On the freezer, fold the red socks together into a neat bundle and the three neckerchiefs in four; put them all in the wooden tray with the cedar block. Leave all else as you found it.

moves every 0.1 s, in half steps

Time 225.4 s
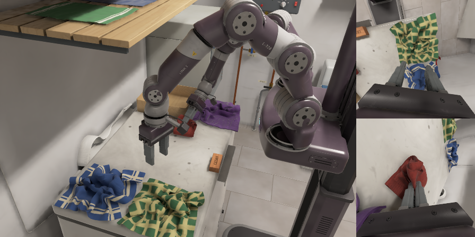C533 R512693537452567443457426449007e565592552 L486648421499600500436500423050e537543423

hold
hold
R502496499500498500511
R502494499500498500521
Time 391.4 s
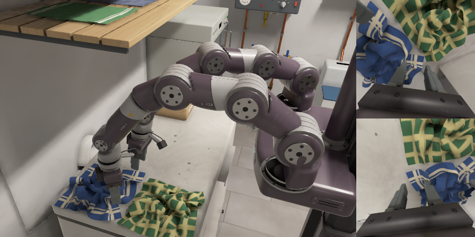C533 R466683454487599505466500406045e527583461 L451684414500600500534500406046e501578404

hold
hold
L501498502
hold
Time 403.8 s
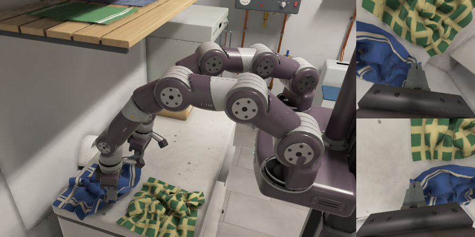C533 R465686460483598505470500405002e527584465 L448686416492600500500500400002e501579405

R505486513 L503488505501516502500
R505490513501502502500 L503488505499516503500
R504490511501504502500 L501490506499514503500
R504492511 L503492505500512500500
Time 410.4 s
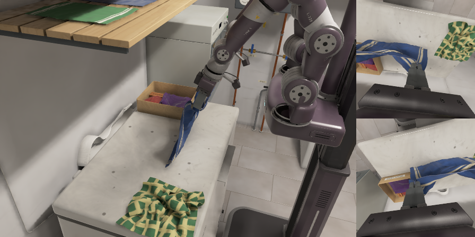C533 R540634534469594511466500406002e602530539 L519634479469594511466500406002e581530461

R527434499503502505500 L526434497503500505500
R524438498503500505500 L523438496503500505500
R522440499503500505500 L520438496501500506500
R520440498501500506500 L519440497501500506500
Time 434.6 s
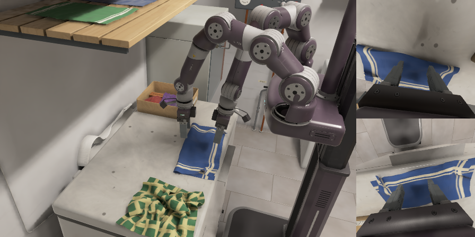C533 R545687500488599504471500404062e577567513 L511687509506600498521500598062e537568493

R499502489 L504508520499522498500
R501500493 L505504513
L505500504500504500500
L502498499
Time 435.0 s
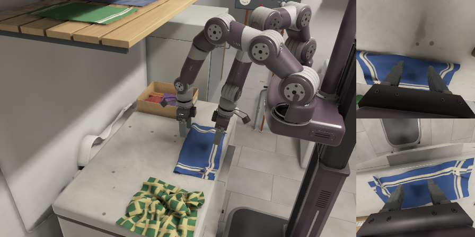C533 R545687499487599504471500404062e578567513 L511688511506600497529501596062e537570495

hold
hold
hold
R502510499500498500500 L505508493500498500500
R503520496500496500500 L508518482502496499500
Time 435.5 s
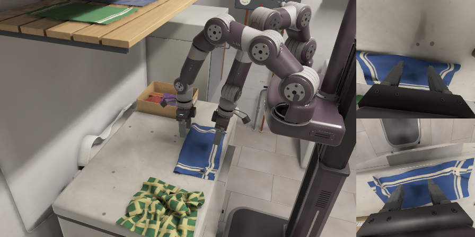C533 R545688499487599504471500404062e577568512 L511689510506600497529501596062e536570495

R502526495500496500500 L509524479
R502530495500496500500 L508526482500496500500
R500530496 L507528484
R501528497501498502500 L508530489500498500500
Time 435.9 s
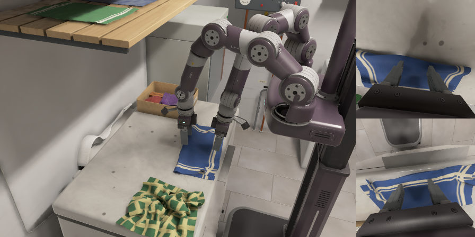C533 R544695497487599504474500403062e576574511 L512695506507600498526500597062e534574493

R502526499 L507528496
R502522499 L506526499
R503514501 L504516500501500502500
hold
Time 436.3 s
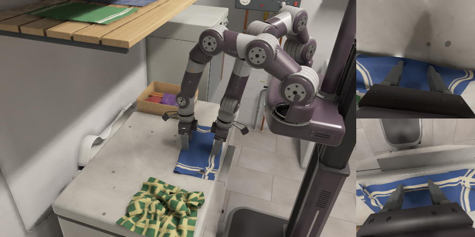C533 R544700497487599504474501403062e575579510 L513701505507600499526500597062e533579494

hold
hold
hold
R502502499 L503502501
R502504499 L503506501
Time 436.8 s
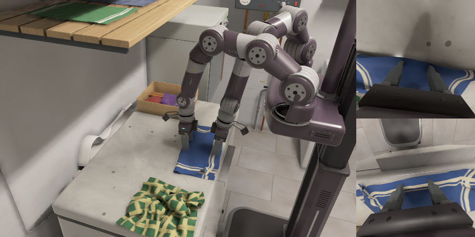C533 R544701497486599504474500403062e575579510 L513701505507600499526499597062e533579494

R501504502 L503506501
R501504502 L503504501
R503506501 L503504501
R503506501 L502506499
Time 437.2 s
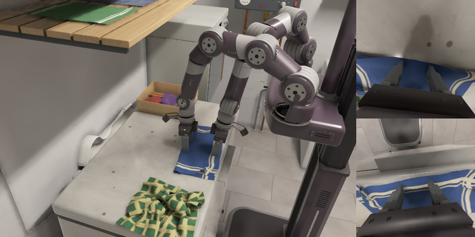C533 R544702497486599504474500403062e575580510 L513702505507600499526500597062e532580494

R501506502
L503506501
hold
hold
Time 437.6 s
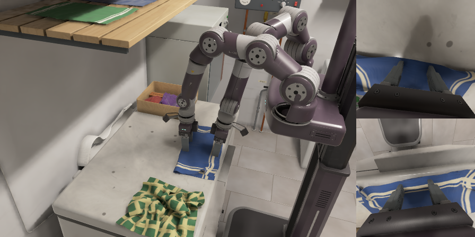C533 R544702497486599503474500403062e574580510 L513702505506600499526500597062e532580494

R501504502
hold
L502504499
R501504502500500500495 L502504499499500498495
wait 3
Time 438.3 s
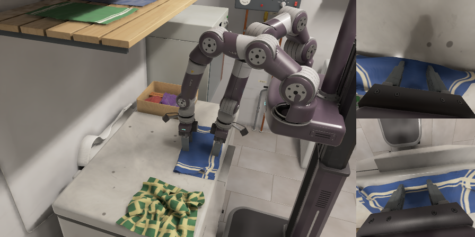C533 R544702497487599503474500403057e574580510 L513702505507600498526500597057e532580494

R503504501502500499495 L503506501500500500494
hold
hold
R502506504
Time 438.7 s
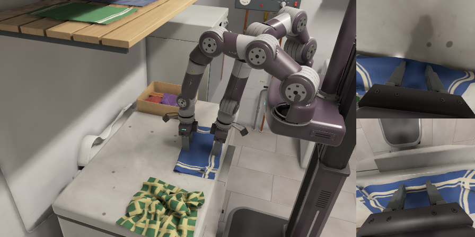C533 R544702497487599504474500403052e574580510 L513702505506600498526500597051e532580494

R502506504500500500494 L502504499500500500495
hold
R504504503
hold
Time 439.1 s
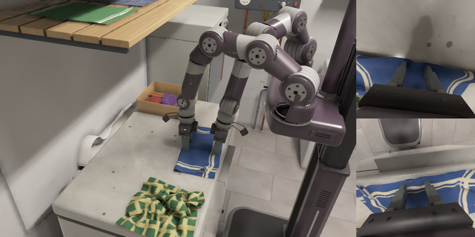C533 R544702497487599503474500403046e574580510 L513702505506600499526500597047e532580494

R501506502503500501495 L504506500499500498495
hold
L504504498
R504504503500500500500
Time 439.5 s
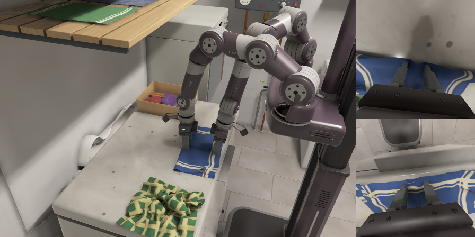C533 R544702497486599504474500403042e574581510 L513702505506600499526500597042e532580494

R504504503500500500494 L504506498500500500494
hold
R501506502
L503504501499500498500
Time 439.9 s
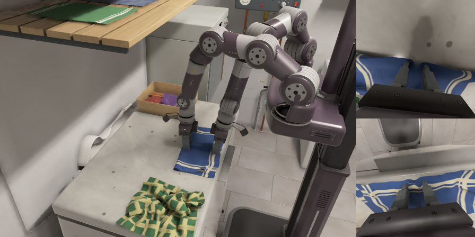C533 R544702497486599503474500403036e574580510 L513702505506600499526500597036e532580494

R504504503502500499495 L502504499499500498495
L502506499
hold
R502506504
R502506504500498500494 L504504498500500500494
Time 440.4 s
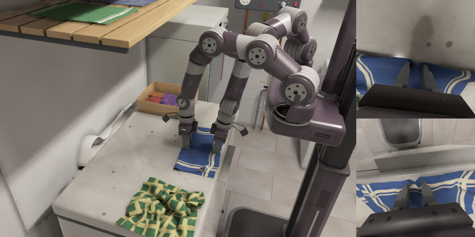C533 R544702497487599504474500403031e574580510 L513702505506600499526500597032e532580494

hold
R504506503 L502506499
hold
R504504503502500499495 L502506499499500498495
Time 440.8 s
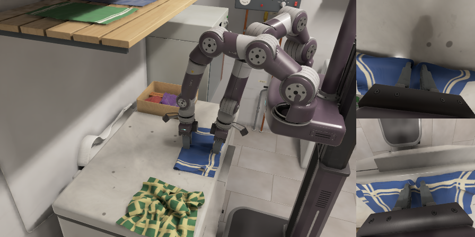C533 R544702497486599503475500403021e574580510 L513702505507600499526499597022e532580494

L502504499
R504506503
R504506503
R504506503500500500494 L503506501500500500494
hold
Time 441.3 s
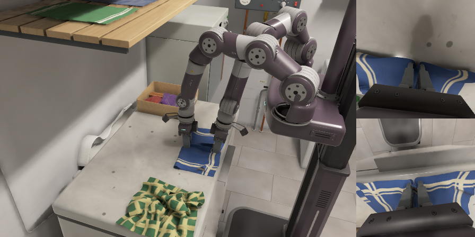C533 R544702497487599503475500403016e574580510 L513702505507600499526499597016e532580494

hold
hold
R504506503502500499494 L502504499500500500494
hold
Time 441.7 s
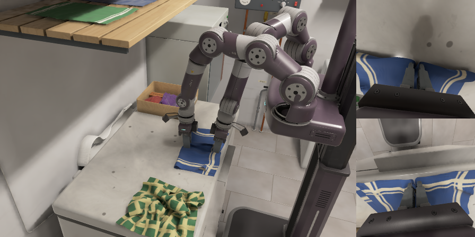C533 R544702497487599503475500403011e574580510 L513702505507600499526499597014e532580494

hold
L503506501
R504506503500500500497 L503506501500500500493
R505506504500500500497
L502504499500500500496
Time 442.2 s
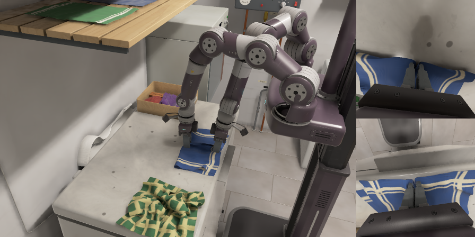C533 R544702497486599503475500403007e574580510 L513702505507600499526499597011e532580494

hold
R504506503 L503504501500500500494
hold
L503506501500500500495
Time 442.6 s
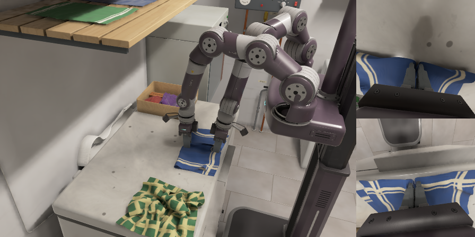C533 R544702497486599503475500403007e574580510 L513702505506600499525499597010e532580494

L502506499499500498495
L502504499499500498495
hold
L503506501
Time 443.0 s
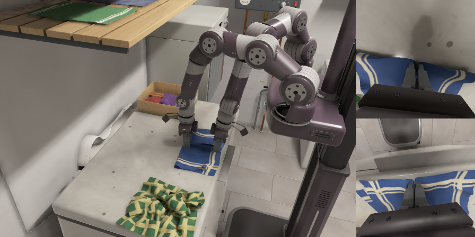C533 R544702497486599503475500403007e574580510 L513702505507600499525500597010e532580494

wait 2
L503504501
hold
R504504503
L502506499
R504506503
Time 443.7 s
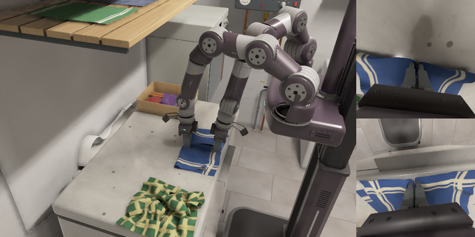C533 R544702497486599503475500403007e574580510 L513702505507600499525500597010e532580494

hold
L503504501
hold
hold
L502506499
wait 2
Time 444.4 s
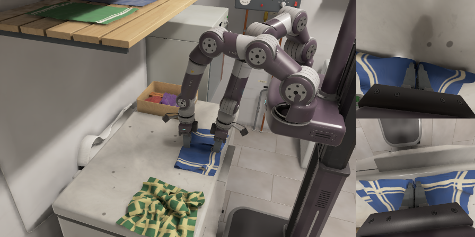C533 R544702497486599503475500403007e574580510 L513702505507600499525500597010e532580494

L503504501
hold
L502506499
hold
hold
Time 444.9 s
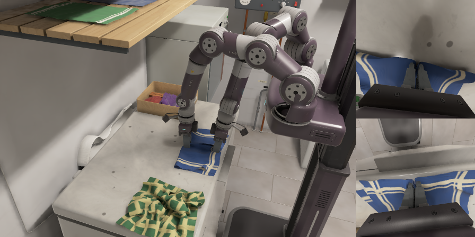C533 R544702497486599503475500403007e574580510 L513702505507600499525500597010e532580494

L502504499
hold
hold
L503506501
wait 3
L502504499
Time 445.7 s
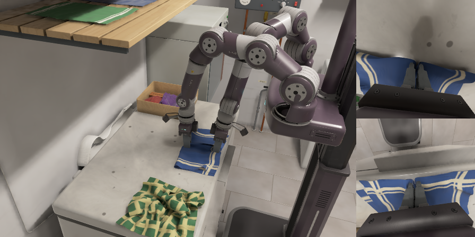C533 R544702497486599503475500403007e574580510 L513702505507600499525500597010e532580494

hold
hold
L503506501
hold
hold
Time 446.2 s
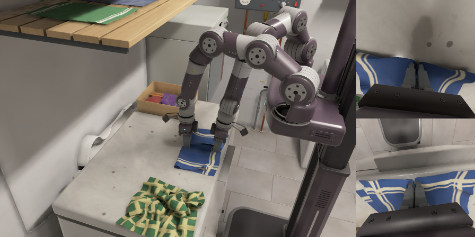C533 R544702497486599503475500403007e574580510 L513702505507600499525500597010e532580494

L502504499
hold
hold
L503506501
hold
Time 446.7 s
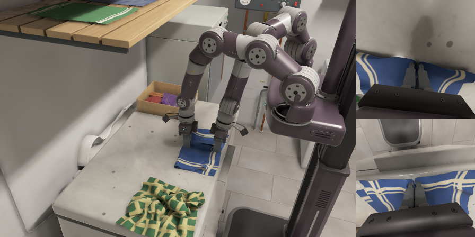C533 R544702497486599503475500403007e574580510 L513702505507600499525500597010e532580494

hold
L502504499
hold
hold
L503506501
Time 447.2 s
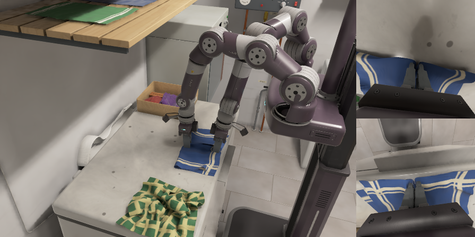C533 R544702497486599503475500403007e574580510 L513702505507600499525500597010e532580494

hold
hold
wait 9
R501498502500500500500
hold
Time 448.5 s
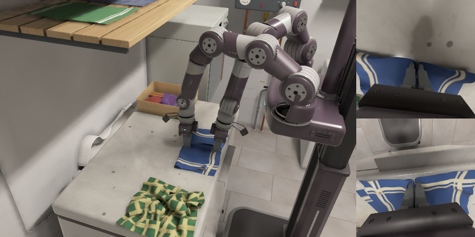C533 R544701497486599503475500403006e574580510 L513702505507600498525500597010e532580494

hold
R503502501500500500495
hold
R501498502
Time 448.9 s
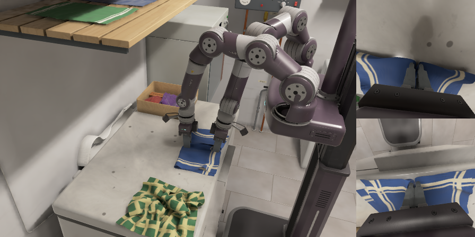C533 R544701497486599503475500403004e574580510 L513702505507600498525500597010e532580494

hold
hold
hold
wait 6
R505494502 L502492499
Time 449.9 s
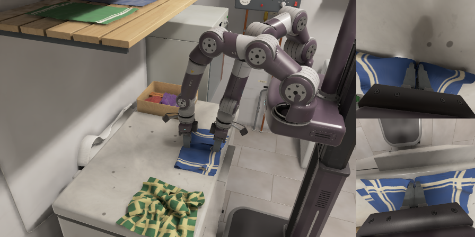C533 R544701497486599503475500403004e574580510 L513702505507600498525500597010e532580494

R508486502 L502480499
R508476502502502499500 L500468500
R507468501 L500460500500498500500
R505462502502498499500 L500458500
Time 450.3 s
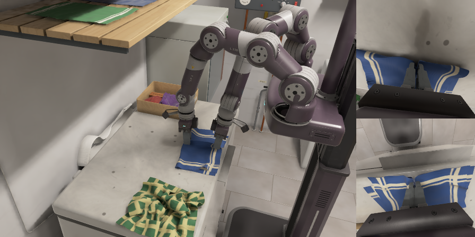C533 R544696497486599504474500403004e576576510 L513696505507600499525500597010e534575493

R504460503500496500500 L500456500500496500500
R504462503499496498500 L497456499499496498500
R504462503499496498500 L497460499499496498500
R505464504 L498464501499496498500
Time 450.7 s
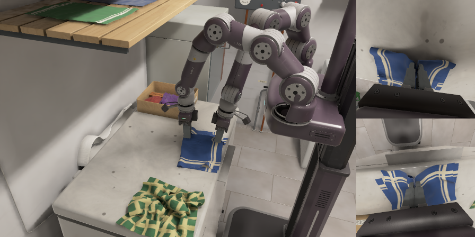C533 R544688498486599503477500403004e578568512 L513688505508600499522500598010e536568491

R505470504502498499500 L498468501
R504484503502498499500 L500480500500498500500
hold
hold
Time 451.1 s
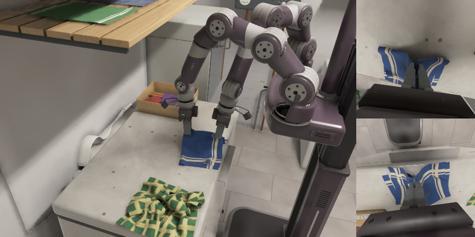C533 R544684498487599504479501402004e579564513 L513684504509600499521500598010e537565490

hold
R507484505500494500500 L504480498499494503500
R514466508501486502500 L509464495500488504500
R517458511502484504500 L513456495502486504500
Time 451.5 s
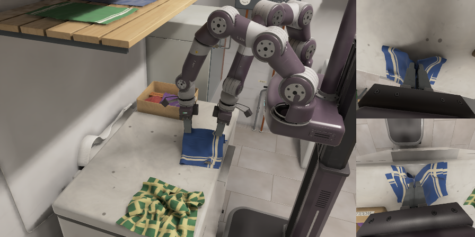C533 R545680499486599503484501401004e581561514 L514680504508600499516500599010e539561489

R517456514502484504500 L513456495502484504500
R515456515501482502500 L511456496500482504500
R513458516501480502500 L510458497500480504500
R511462519502480504500 L510460497502480504500
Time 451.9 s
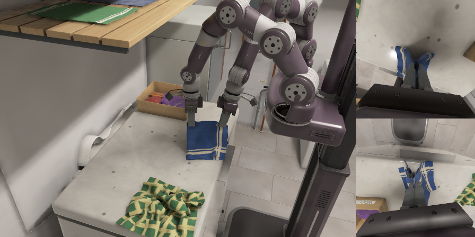C533 R548670502482598501497501400004e586552519 L516671503505600501503499600010e544553486

R510468522502480504500 L508464498502478504500
R508470523503478501500 L508468498501478502500
R505472525502476499500 L506470499501476502500
R505474525502476499500 L506472499503476501500
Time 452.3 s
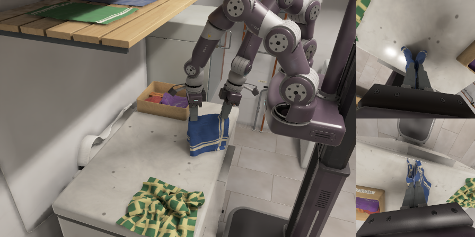C533 R549664507481598499515502401004e589546523 L518664502503600503486497599010e548547483

R503474526503476501500 L507472501503476501500
R504476528503474501500 L510474501502474499500
R505478529503474501500 L513474502502474499500
R505478529503474501500 L513476502503474501500
